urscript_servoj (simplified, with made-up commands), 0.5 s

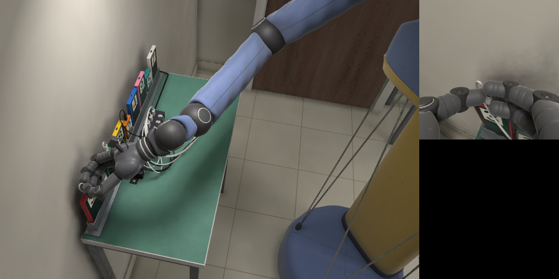R joints 19 34 -38 99 14 -48 148, 936 -279 987, 89 -8 -45, -22 -94 -27, 0, tips 0 -16 161, 15 1 159, -15 10 159. Torso joints 928. Base. Camera 896 324 1889, -28 -54 -79, -91 41 4
servoj([0.3379, 0.5877, -0.6584, 1.7283, 0.2511, -0.8462, 2.5744])
rq_move(255)
set_thumb([0.000, -0.016, 0.161])
set_index([0.015, 0.001, 0.159])
set_middle([-0.015, 0.010, 0.159])
set_torso([0.928])
set_base([0.000, 0.000, 0.0000])

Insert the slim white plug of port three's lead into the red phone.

servoj([0.3340, 0.5829, -0.6598, 1.7171, 0.2584, -0.8331, 2.5714])
set_thumb([0.000, -0.005, 0.155])
set_index([0.015, -0.002, 0.157])
set_middle([-0.015, 0.004, 0.157])
